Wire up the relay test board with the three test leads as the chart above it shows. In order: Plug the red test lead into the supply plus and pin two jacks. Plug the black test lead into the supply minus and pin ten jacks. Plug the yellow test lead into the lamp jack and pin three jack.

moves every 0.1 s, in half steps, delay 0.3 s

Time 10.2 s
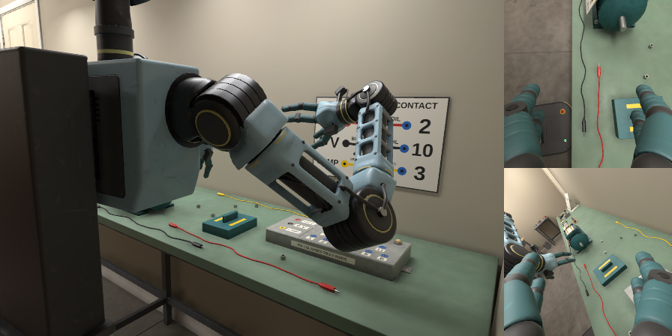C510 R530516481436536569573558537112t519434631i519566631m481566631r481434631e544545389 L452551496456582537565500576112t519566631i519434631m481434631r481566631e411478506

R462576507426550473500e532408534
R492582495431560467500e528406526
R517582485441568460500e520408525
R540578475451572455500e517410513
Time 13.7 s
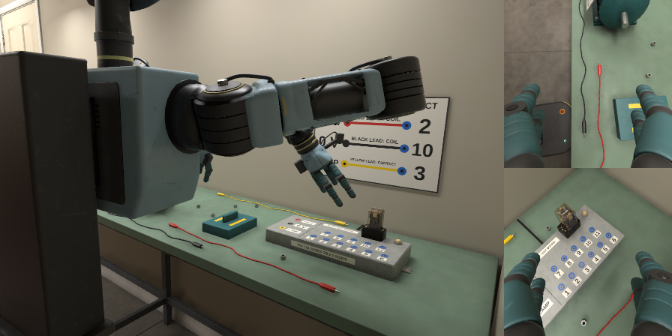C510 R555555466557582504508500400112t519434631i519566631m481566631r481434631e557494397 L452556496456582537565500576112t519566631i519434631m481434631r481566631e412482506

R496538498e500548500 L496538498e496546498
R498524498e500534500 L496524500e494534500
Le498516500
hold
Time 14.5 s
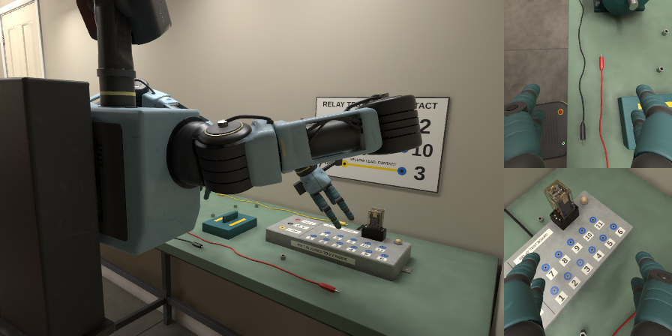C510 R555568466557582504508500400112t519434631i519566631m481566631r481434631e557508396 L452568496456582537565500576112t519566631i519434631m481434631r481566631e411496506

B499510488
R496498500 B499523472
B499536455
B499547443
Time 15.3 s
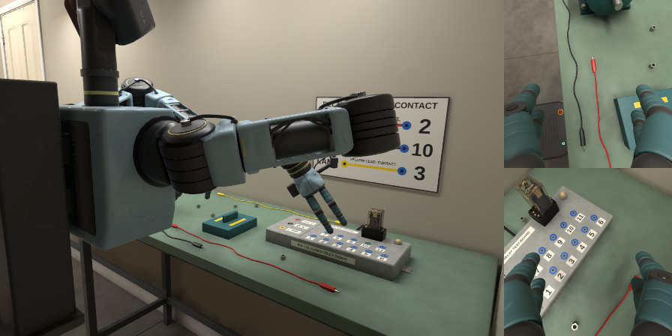C510 R549568456557582496493500400112t519434631i519566631m481566631r481434631e544507389 L451568501462582543575500566112t519566631i519434631m481434631r481566631e412496515

B500547442
B500537454
B499525470
B499511486
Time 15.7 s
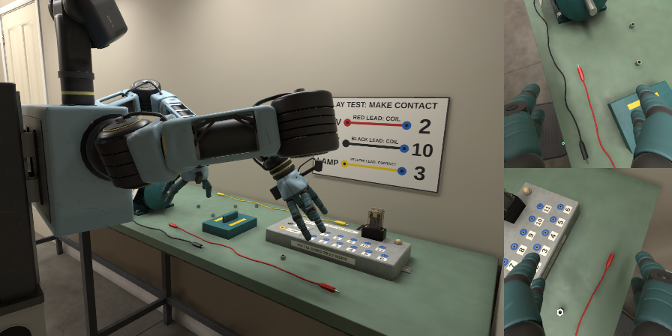C510 R537568445555582485473500404112t519434631i519566631m481566631r481434631e519508379 L451568508471582550587500549112t519566631i519434631m481434631r481566631e415496529

hold
hold
hold
hold
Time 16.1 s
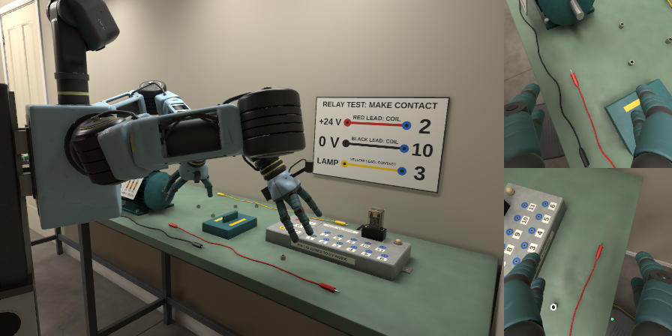C510 R533568441554582480466499406112t519434631i519566631m481566631r481434631e506508377 L451569511475582551590500543112t519566631i519434631m481434631r481566631e418496536

hold
hold
hold
hold
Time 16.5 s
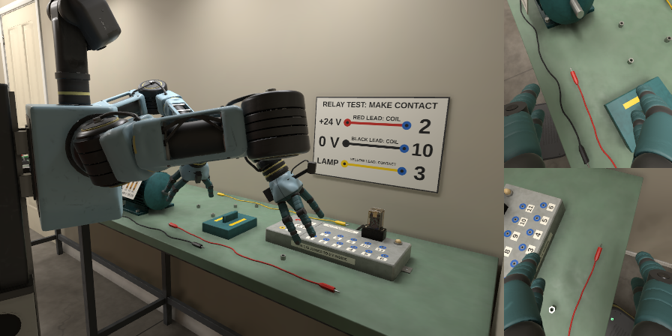C510 R534569440554582481466500406112t519434631i519566631m481566631r481434631e507508376 L452568510475582552590500543112t519566631i519434631m481434631r481566631e418496535

R498500500t500504500i500495500m500496500r500505500 Lt500495500i500505500m500505500r500495500
R498502500500502500500t500512500i500488500m500488500r500512500 L496504500500498500500t500488500i500512500m500512500r500488500e502490494
R496506500500504500500t500512500 L496508500500494500500t500488500i500512500m500512500r500488500e503488490
R496510500500508500500t500511500i500489500m500489500r500511500 L496512500500492500500t500489500i500511500m500511500r500489500e505488488
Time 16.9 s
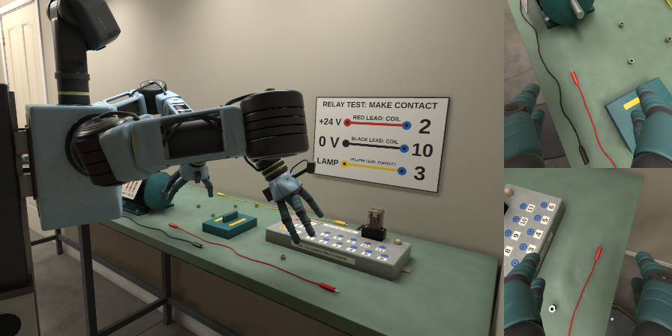C510 R533568440554582481466500406112t519434631i519566631m481566631r481434631e507508376 L451568510475582552590500543112t519566631i519434631m481434631r481566631e418496536

R496516500500510500500t500511500i500489500m500490500r500511500 L498514500500490500500t500489500i500511500m500511500r500489500e506498494
R498518500500510500500t500511500i500489500m500489500r500511500 L496516500500490500500t500489500i500511500m500511500r500489500
R498518500500510500500t500511500i500489500m500489500r500511500 L496518500500488500500t500489500i500511500m500511500r500489500
R496518500500510500500t500511500i500489500m500489500r500511500 L496520500500488498500t500489500i500511500m500511500r500489500
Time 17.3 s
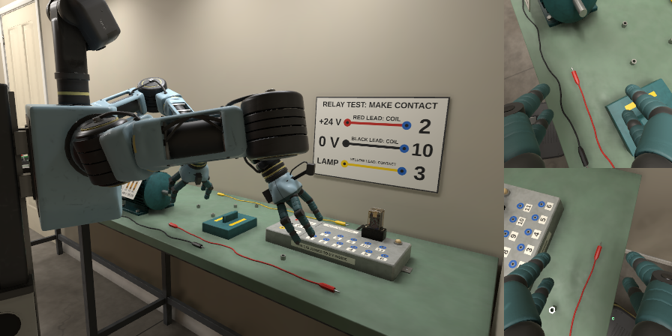C510 R533570441553582479464500407088t519448631i519553631m481553631r481447631e507508377 L451570510473582551589501546088t519552631i519447631m481447631r481553631e419494534

R496518500500512498500t500511500i500489500m500489500r500511500 L496520500500488498500t500489500i500511500m500511500r500489500
R496518500500512498500t500511500i500489500m500489500r500511500 L496520500500490498500t500488500i500511500m500511500r500489500
R496518500500512500500t500512500i500489500m500489500r500511500 L496518500500490500500t500488500i500512500m500512500r500488500
R496518500500510500500t500512499i500488499m500488499r500512499 L496518500500488500500t500488500i500512500m500512500r500488500
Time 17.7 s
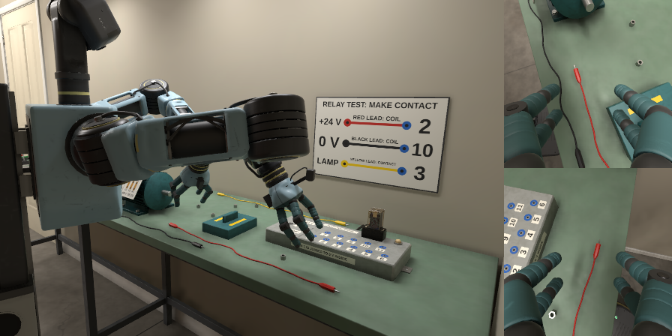C510 R533573441552582475458500409062t519462631i519540632m481541632r481460632e507509380 L451573510470582549585500552062t519538631i519460631m481460631r481540631e420495534

R496518500500510500500t500506499i500488499m500487499r500512499 L496518500500488500500t500494500i500512500m500512500r500488500
R496518500500510500500t500505500i500494500m500494500r500506500 L496520500500488500500t500495500i500506500m500506500r500494500
R496518500502512500500i500495500m500495500r500505500 L496520500500490500500i500502499m500502499r500498499
R496518500502512500500t500504500i500495499m500495499r500505499 L496518500500490500500t500493498i500508497m500509497r500491497
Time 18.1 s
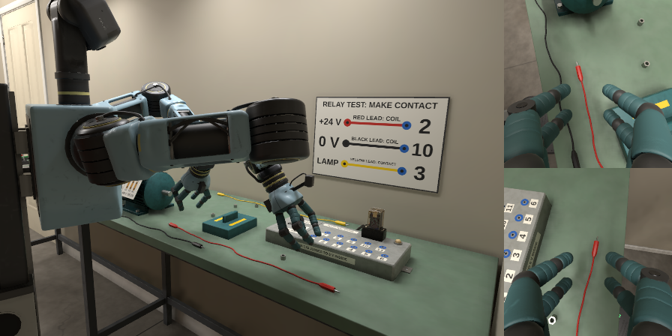C510 R533577440550582472451500413035t519476631i519527631m481528631r481473631e508510382 L451577510467582547582500558034t519523631i519473632m481473632r481527632e421497534

R498518500500512500500t500512496i500481494m500481494r500519494 L496518500500488498500t500499500i500503500m500503500r500497500
R498518500500510500500t500501500i500499500m500499500r500501500 L496518500500488498500t500501500
R496518500500510500500t500497501 L496520500500488498500i500499501
R496518500500510500500t500494502 L496518500500488500500
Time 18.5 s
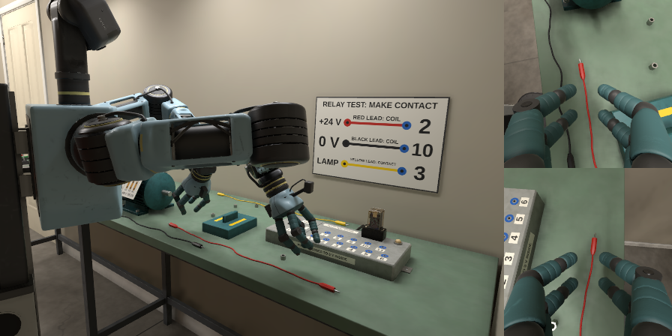C510 R533580440548582469445500416023t519481631i519520631m481520631r481480631e509512384 L450580510463582545578500563022t519518631i519480630m481481630r481519630e422500534

R496516500500510500500m500504501 L496518500500490500500
R498514500500510500500 L496514500500492500500
R498510500 L496512500500494500500
R496506500500504500500
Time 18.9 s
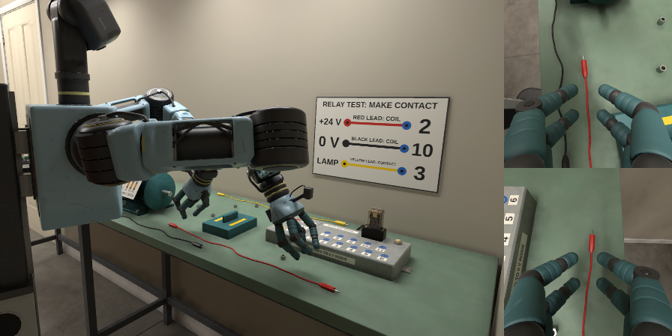C510 R532584440546582466440500420022t519480631i519519631m481519631r481481631e509514387 L450584510461582542573500569024t519520631i519480631m481480631r481520631e423502534

R496502500 L498504500500496500500
hold
hold
hold
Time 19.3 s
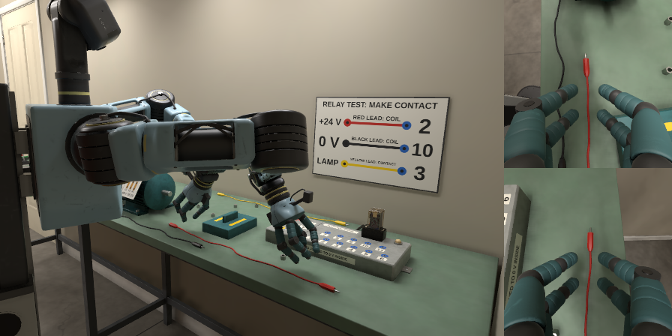C510 R532586440544582464437500422023t519480631i519520631m481520631r481480631e509515388 L450586510459582540570500571024t519520631i519480631m481480631r481520631e423504534

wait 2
R502500498498500496500 L494500502502502502500
R504502494495502492500 L490502507506502506500
R509506489489502485500 L481508513513502511500
R515510483484502479500 L475512520517500517500
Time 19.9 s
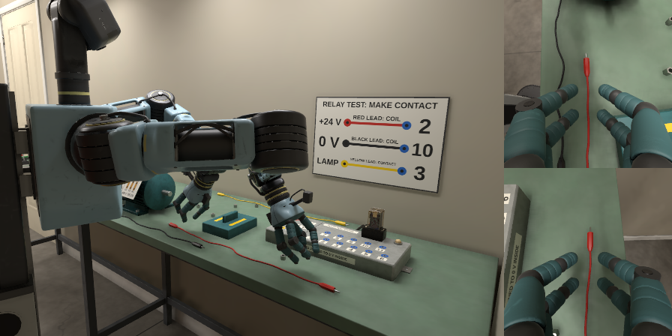C510 R532586440544582464437500423024t519480631i519520631m481520631r481480631e509515388 L450586510458582540570500572024t519520631i519480631m481480631r481520631e424504534

R523516478478500473500 L468516526524502524500
R526518474474502470500 L462518531528502528500
R528520472472502466500 L460520533530502530500
R526520472472502466500 L460522533530502530500
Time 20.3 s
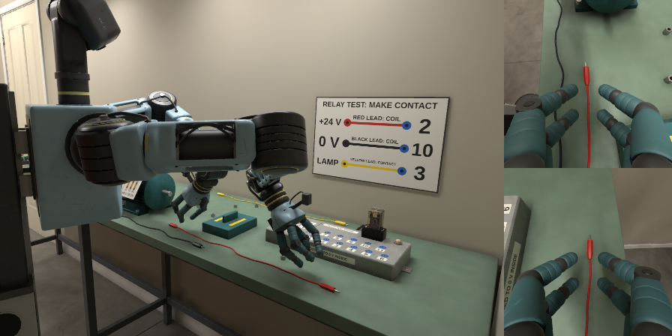C510 R535587438551575458436500423024t519480631i519520631m481520631r481480631e509516391 L447587513453575546570500571024t519520631i519480631m481480631r481520631e425505532

R524520474474500468500 L462522531528504528500
R520520476478500472500 L466524527526504524500
R515518483482500477500 L473522520519502519500
R509518487489500485500 L483520513515502511500
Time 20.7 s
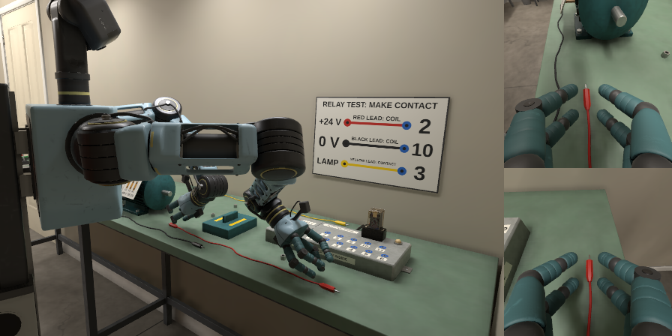C510 R540591433563556446435500424024t519480631i519520631m481520631r481480631e509519397 L440591519441556559571500570024t519520631i519480631m481480631r481520631e430510528

R504512494493500492500 L488514507
R500508496 L494510502504500502500
L496506500
R498502500
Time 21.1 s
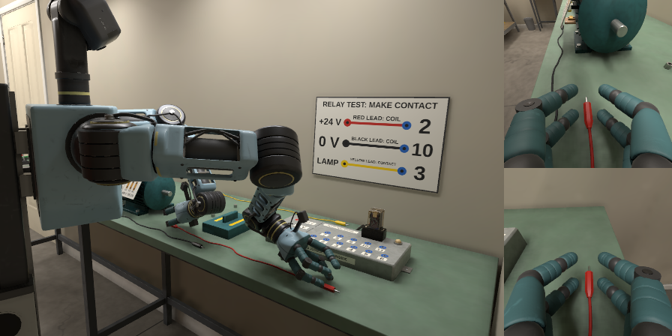C510 R544594430569541441435501424024t519480631i519520631m481520631r481480631e509523402 L436594522437542565572500569024t519520631i519480631m481480631r481520631e433516525

R498500500
hold
hold
L498500500
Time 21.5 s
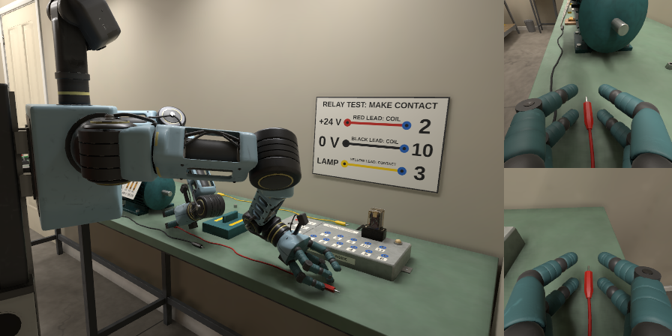C510 R544595430570541441435500424024t519480631i519520631m481520631r481480631e509524403 L435595523437541566572500570024t519520631i519480631m481480631r481520631e433517524

R498502500 L498502500
R498504500 L498504500
R498506500 L498506500
R498506500 L498506500
R498506500 L498506500
R498506500 L498506500
R498496500 L498500500
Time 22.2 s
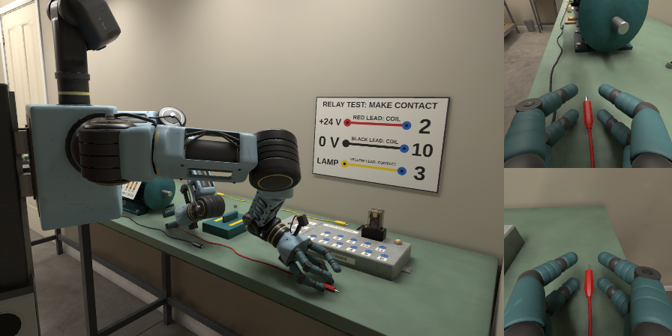C510 R544596430570541441435500424024t519480631i519520631m481520631r481480631e509525403 L435596523437541566572500570024t519520631i519480631m481480631r481520631e433518524

hold
Lm500499500
R498498500
hold
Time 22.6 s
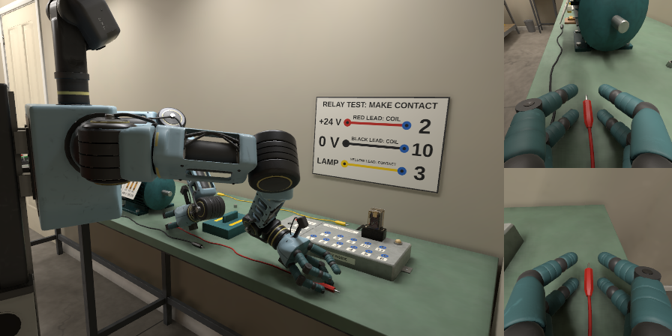C510 R544596430570541441435500424024t519480631i519520631m481520631r481480631e508525404 L435596523437541566572500569024t519520631i519480631m481480631r481520631e433518524

Lr500501499
hold
R498502498
R498504498
R498506500 Lm500499499
R498498500 Lr500500501
hold
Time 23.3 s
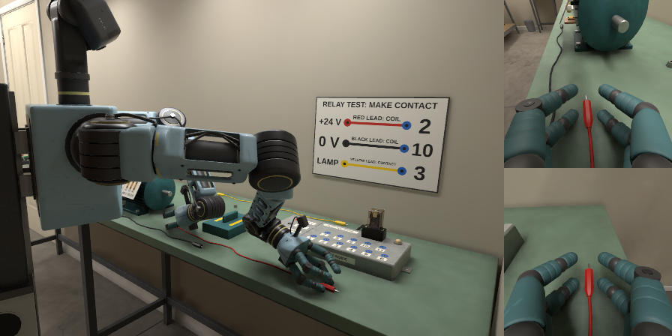C510 R544596430570541441435500424024t519480631i519520631m481520631r481480631e508525403 L436596523437541566572500569024t519520631i519480631m481480631r481520631e433518524

hold
hold
Lm500501501
hold
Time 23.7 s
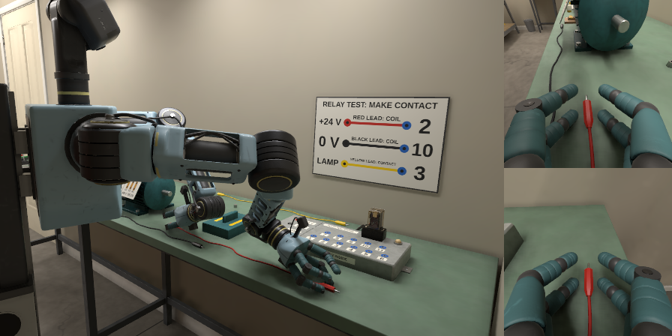C510 R544596430570541441435500424024t519480631i519520631m481520631r481480631e508525404 L436597523437541566572500569024t519520631i519480631m481479630r481520631e433518524

hold
L498498500
L498494500
hold
L496498500
L496502500
hold
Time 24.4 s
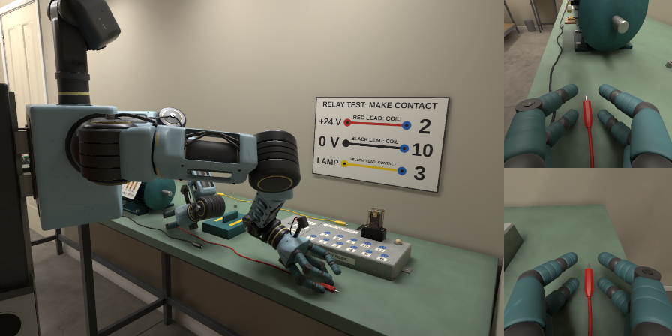C510 R544596430569541441435500424024t519480631i519520631m481520631r481480631e508525403 L436596523437541566572500570024t519520631i519480631m481480631r481520631e433518524

hold
hold
Lm500510500r500491500
Lm500515498r500484498
hold
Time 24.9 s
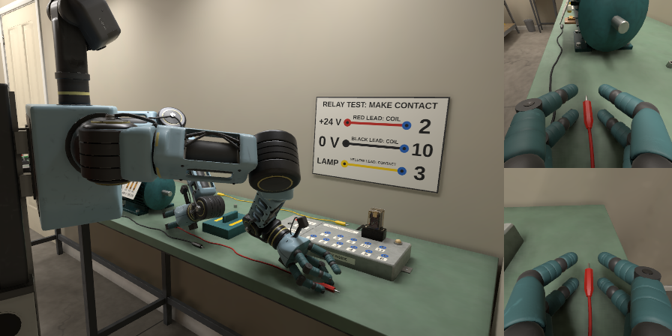C510 R544596430570541441435500424024t519480631i519520631m481520631r481480631e509525403 L435596523437541566572500570024t519520631i519480631m481480631r481520631e433518524

Lm500509498
Lm500515495r500485494
Lm500515494r500484494
hold
